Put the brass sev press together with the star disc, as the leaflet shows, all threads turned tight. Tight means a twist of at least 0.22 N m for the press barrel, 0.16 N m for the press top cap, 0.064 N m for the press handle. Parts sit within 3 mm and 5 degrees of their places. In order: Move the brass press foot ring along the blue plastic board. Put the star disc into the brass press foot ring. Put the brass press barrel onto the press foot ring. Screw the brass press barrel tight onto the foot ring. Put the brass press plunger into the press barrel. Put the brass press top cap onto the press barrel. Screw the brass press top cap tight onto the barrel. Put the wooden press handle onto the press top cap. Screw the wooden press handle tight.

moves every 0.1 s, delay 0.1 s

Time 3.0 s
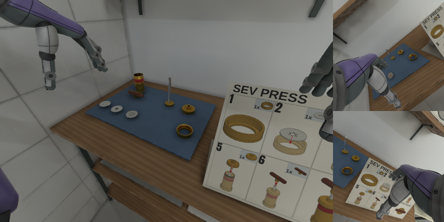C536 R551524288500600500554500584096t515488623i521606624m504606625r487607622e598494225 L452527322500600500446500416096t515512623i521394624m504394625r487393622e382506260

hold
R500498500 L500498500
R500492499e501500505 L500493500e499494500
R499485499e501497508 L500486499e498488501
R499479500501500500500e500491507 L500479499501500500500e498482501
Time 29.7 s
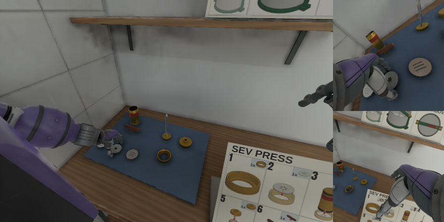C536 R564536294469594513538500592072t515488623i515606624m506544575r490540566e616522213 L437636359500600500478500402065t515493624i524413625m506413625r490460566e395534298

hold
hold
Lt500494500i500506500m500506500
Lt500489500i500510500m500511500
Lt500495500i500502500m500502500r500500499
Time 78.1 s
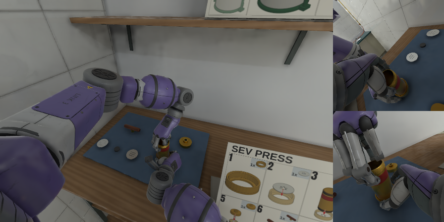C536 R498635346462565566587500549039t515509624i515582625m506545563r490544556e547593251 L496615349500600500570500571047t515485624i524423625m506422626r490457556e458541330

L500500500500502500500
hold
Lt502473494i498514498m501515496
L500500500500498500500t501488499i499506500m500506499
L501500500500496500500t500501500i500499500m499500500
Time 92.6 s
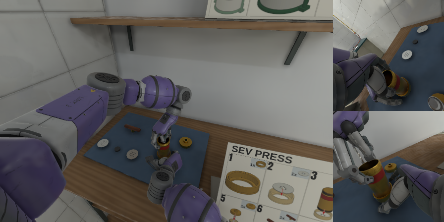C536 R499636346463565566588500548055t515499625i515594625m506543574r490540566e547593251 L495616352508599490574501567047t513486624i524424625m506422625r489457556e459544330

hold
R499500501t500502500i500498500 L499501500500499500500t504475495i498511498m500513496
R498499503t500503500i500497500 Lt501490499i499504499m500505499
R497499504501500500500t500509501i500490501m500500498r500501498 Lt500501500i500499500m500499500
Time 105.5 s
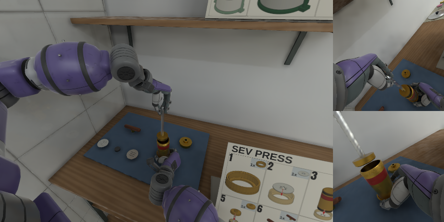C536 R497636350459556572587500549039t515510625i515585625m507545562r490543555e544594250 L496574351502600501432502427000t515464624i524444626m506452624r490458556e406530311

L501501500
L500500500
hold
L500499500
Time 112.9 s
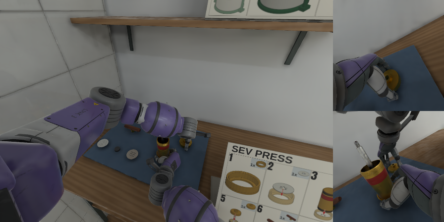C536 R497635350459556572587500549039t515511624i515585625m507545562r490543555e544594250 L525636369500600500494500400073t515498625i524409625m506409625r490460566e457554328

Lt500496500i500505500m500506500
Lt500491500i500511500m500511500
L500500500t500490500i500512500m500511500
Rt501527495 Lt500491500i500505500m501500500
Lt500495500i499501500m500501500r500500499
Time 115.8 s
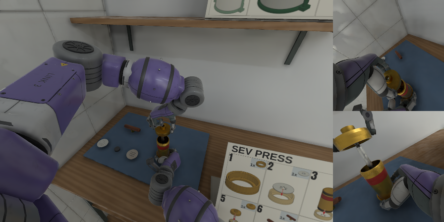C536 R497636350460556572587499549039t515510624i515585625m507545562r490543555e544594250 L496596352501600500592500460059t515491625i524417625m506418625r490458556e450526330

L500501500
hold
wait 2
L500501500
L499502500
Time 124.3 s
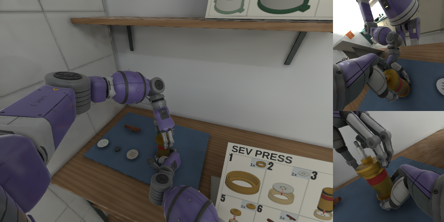C536 R497636350459556572587500549040t515510624i515584626m507545562r490543555e544594250 L496611352499600500438499578074t515498624i524409625m506409625r490460565e433541326

L500500500500446499500e453493480
L500500500500446499500r500500501
L500499500500451499500
L500499499501458499500
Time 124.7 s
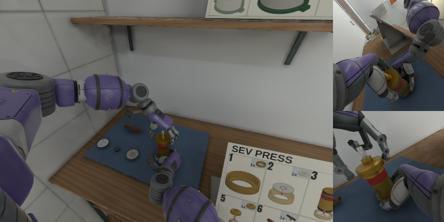C536 R497636350459556572587499549040t515510624i515584626m507545562r490543555e544594250 L495611352499600500401499514074t515498624i524409625m506409625r490460566e416538318

L500500499501463499500
L501500499500465499500
L501500499499466499500
L501500499500468499500
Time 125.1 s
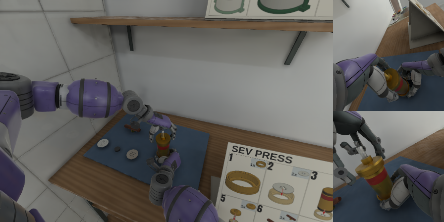C536 R497636350459556572587500549040t515510624i515584626m507545562r490543555e544594250 L495611351499600500407499463074t515498624i524409625m506409625r490460566e410537314

L500500500500466500500
L500500501500463500500
L501500501500460500500
L501499501500454500500e518504513
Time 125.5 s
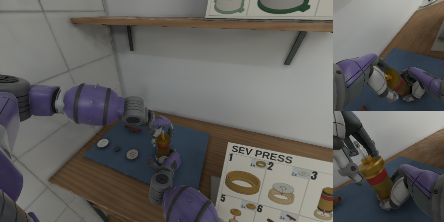C536 R497636350459556572587499549040t515510624i515584626m507545562r490543555e544594250 L496611351499600499438499421074t515498624i524409625m506409625r490460566e411539315

L501499501501449500500
L501500501501446500500
L500501501500446500500e543509522
L500500501500446500500
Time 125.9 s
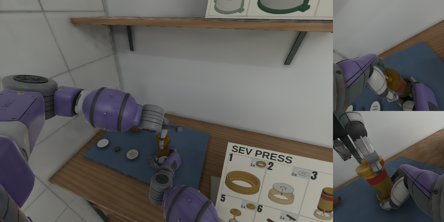C536 R497636350459556572587499549040t515510624i515584626m507545562r490543555e544594250 L496611351501600500508500400074t515498624i524409625m506409625r490460566e424542323

L500500501500446501500
L500501500499447501500e545511513
L500501499499446501500
L500501499499452501500e535503507
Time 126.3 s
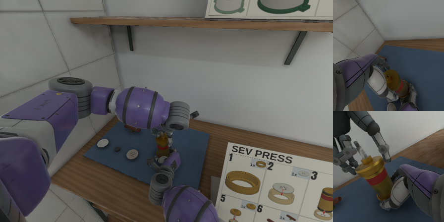C536 R497635350459556572587500549040t515510624i515584626m507545562r490543555e544594250 L496610352501600501576500435074t515498624i524409625m506409625r490460566e442546328

L500501499499459501500e529492506
L500499500500474501500
L500499500500489501500
hold
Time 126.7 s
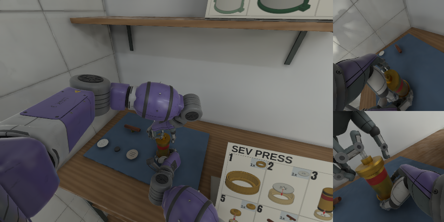C536 R497635350459556572587500549040t515510624i515584626m507545562r490543555e544594250 L495610351500600500595501470074t515498624i524409625m506409625r490460566e450544329

hold
L500501500500502500500t500498500i500502500m500501500e500494501
L501501500500504500500t500493500i500507500m500507500e500491501
L501500500500507499500t500487500i500512500m500512500e499489501
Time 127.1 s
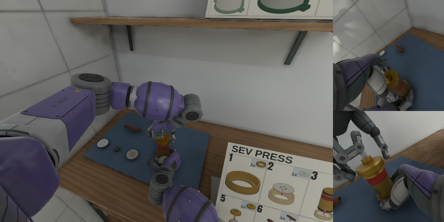C536 R497635350459556572587500549040t515510624i515584626m507545562r490543555e544594250 L496611351499600500595501469070t515496624i524411625m506411625r490460566e450543330

L500500500500513500500t500496500i500502500m500502500
L499500501500528500500t500487499i499505500m500504499r500499498
L500500501499544500500t501475497i499511499m500509498r500500497
L499500500500551500500t501468495i499516499m500515498r500500497e466488494
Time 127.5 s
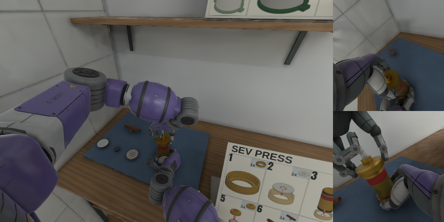C536 R497636350459556572587500549040t515510624i515584626m507545562r490543555e544594250 L496611351500600500576500435059t516490624i523416625m506416625r490459564e444540329

L499500500500554500500m500514498r500500497
L499500500500555500500t501466493i499517498m500516497r500500497
L499500500500555500500r500500497
L499500500500554500500r500500497
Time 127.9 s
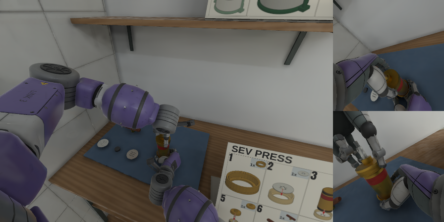C536 R497636350459556572587500549040t515510624i515584626m507545562r490543555e544594250 L496611351499600500517500402058t516489624i524417626m506416625r490460561e432537326

L499500500500553499500r500499497
L499500500500552499500t500468494r500499497
L499500500500550500500t500471494i498516498m500515497
L499500500500544500500t500472495i498515498r500499498e486492490
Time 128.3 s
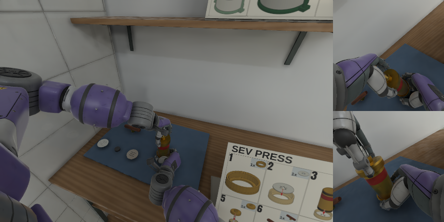C536 R497636350459556572587499549040t515510624i515584626m507545562r490543555e544594250 L496611351499600500438499422058t516489625i524417625m506416625r490459557e413535316

L499500500499536499500t500473495m500514497
L499500501499531499500t500474496i499514499r500498499
L499500501500530500500t500475496
L499500501500530500500e502503502
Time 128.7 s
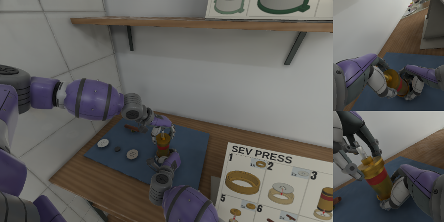C536 R497636350459556572587499549040t515510624i515584626m507545562r490543555e544594250 L496611351499600500408499460058t515489624i524416625m506416625r490457556e411533315

L500500502500530500500
L500500501500530500500t501473495i499515498e507514505
L500500501500537500500
Rt501528496i502474496 L500500501499544500500t501471495m500515497
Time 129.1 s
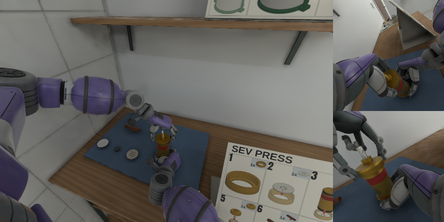C536 R497635350459556572587499549040t515510624i515584626m507545562r490543555e544594250 L496611351499600500400499506058t516489624i524417625m506416625r490457556e415537318

L500500501499550500500
L500500501500553500500
L500500501500554500500
L500500500500554500500
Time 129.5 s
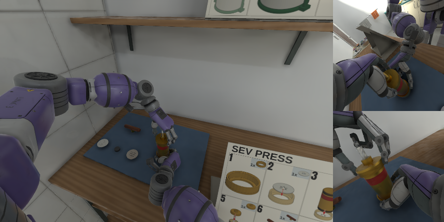C536 R497635350459556572587499549040t515510624i515584625m507545562r490543555e544594250 L496611351500600500431500572058t515489624i525417625m506416625r490457556e430541325

L500500500500554500500e549502514
L500500500501555501500
L500500500501554501500e545495508
L500500500500554501500
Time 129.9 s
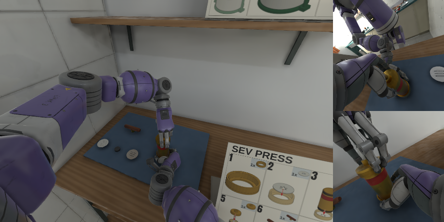C536 R497636350459556572587499549040t515510624i515584625m507545562r490543555e544594250 L496611351501600500491500600058t515490624i524417625m506416625r490457556e445542329

L500500500500550501500
L500500500501542501500e520495502
L500500500501529501500
hold
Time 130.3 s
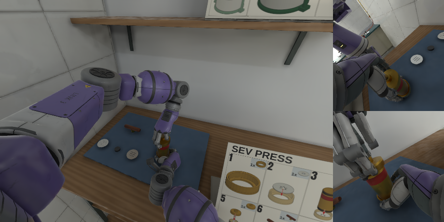C536 R497636350459556572587500549040t515510624i515584625m507545562r490543555e544594250 L496611351501600500557500582058t516490625i525417625m506416625r490457556e458540330

hold
Lt501473496i498514499m500513498
L500500501500499501500t500487499i499506500m500506499
L500500501500497501500t500501500i501500500m500500501
L499500501500493500500i500499500m500499500
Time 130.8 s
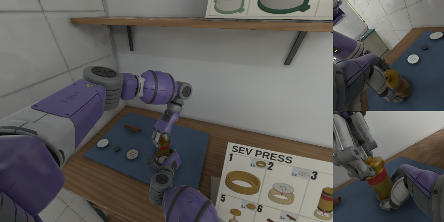C536 R497636350459556572587499549040t515510624i515584625m507545562r490543555e544594250 L496611351500600500559500581059t516490625i524417625m506416625r490457556e458540330

L499500501501487500500t501501500i500499500m500499500
L500500501501472500500t501501500i500498500m500498500
L500500500500457500500t501503500i500497500m500497500e480503499
L499500501500449500500t500508500i499492500m500493500r500502504
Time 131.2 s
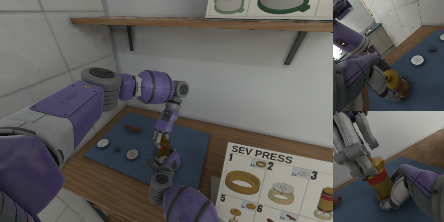C536 R497636350459556572587500549040t515510624i515584625m507545562r490543555e544594250 L496611352500600501531500595064t516493624i525414625m506413626r490457556e453541330

L500500501500447499500t499506500i499495500m500495500r500501505
L500500500500446499500t499503500m500498500r500501505e455499492
L500500500500446499500r500501505
L500500500500445499500t500499500r500501505
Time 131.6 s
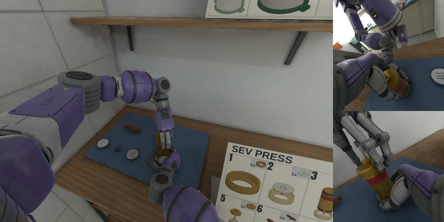C536 R497636350459556572587500549040t515510624i515584625m507545562r490543555e544594250 L496611352499600501456499590075t515499625i524409625m506408626r490458561e436541327

L499500500500447499500r500501504e452493482
L499499500500447499500
L500499500500447499500
L500500499500454499500
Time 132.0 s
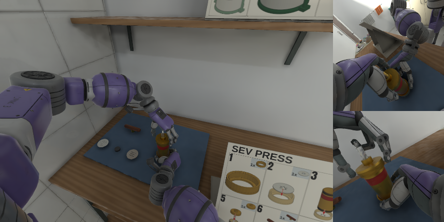C536 R497636350459556572587500549040t515510624i515584625m507545562r490543555e544594250 L495611352499600500405499532074t515498625i524409625m506408626r490459565e418538319

L501500499500461499500
L501500500500465499500e486491491
L501500499500467500500
L500500499500467500500
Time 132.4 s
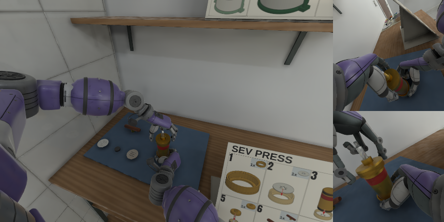C536 R497635350459556572587500549040t515510624i515584625m507545562r490543555e544594250 L495611352499600500403499476074t515498625i524409625m506408626r490459566e411535315

L501499499500467499500
L500500500500466500500
L500500501500462500500
L501500502501459500500
